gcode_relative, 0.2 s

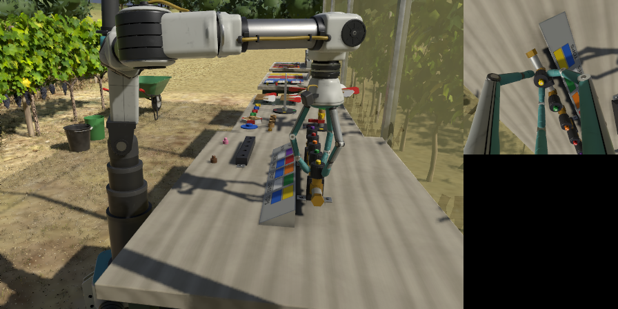R 464 -557 97, 0 0 -100, -19 98 0, 33, tips 0 -23 199, 21 10 200, -18 14 199. Base. Camera 103 -1270 387, 21 93 -31, 98 -22 0

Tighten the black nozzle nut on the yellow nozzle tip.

G91 G1 X0.0 Y0.0 Z0.0 A0.0 B0.0 C0.0 S43.5
M100 (thumb) 0.0 -1.7 0.0
M100 (index) 2.1 2.4 0.1
M100 (middle) -2.8 -0.8 0.0
